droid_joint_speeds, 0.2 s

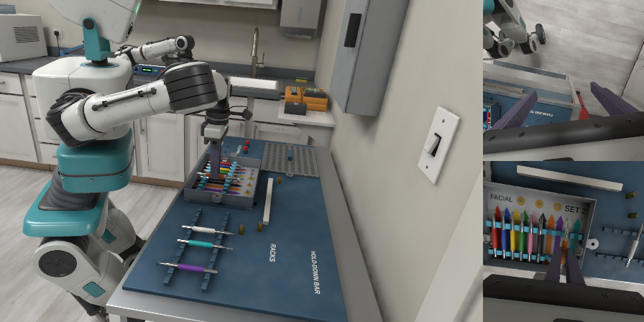R joints 117 34 -111 114 -71 77 95, 388 -121 87, 0 0 -100, -35 -94 0, 11. L joints 148 84 -126 119 105 -107 35, 330 400 160, 0 0 -100, 0 100 0, 128. Torso joints 310. Base. Camera 246 -973 533, 23 88 -42, 97 -22 7

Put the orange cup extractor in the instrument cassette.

[-0.08, -0.52, 0.02, -0.33, 0.06, -0.12, 0.15, 1.00, 0.00, -0.01, 0.00, 0.00, 0.01, 0.00, 0.01, 0.00, -0.001, 0.000, 0.000, 0.00]
